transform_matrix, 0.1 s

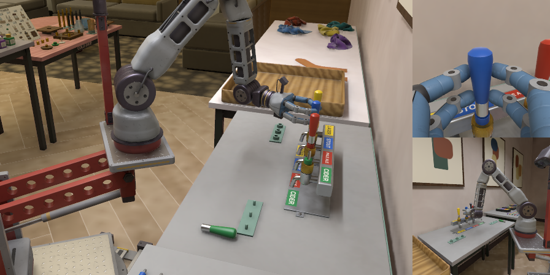R 838 -231 192, 56 -82 -7, -82 -57 1, 20, tips 18 -18 145, 18 18 146, -18 15 145, -18 -15 145. Base. Camera 129 -1254 700, 29 85 -45, 95 -31 2
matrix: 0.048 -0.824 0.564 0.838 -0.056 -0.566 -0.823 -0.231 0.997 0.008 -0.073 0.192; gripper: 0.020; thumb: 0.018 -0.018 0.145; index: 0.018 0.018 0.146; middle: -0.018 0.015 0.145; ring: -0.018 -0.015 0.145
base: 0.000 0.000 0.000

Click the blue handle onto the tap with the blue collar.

matrix: 0.047 -0.824 0.564 0.838 -0.054 -0.566 -0.823 -0.231 0.997 0.008 -0.071 0.194; gripper: 0.019; thumb: 0.018 -0.017 0.145; middle: -0.018 0.016 0.145
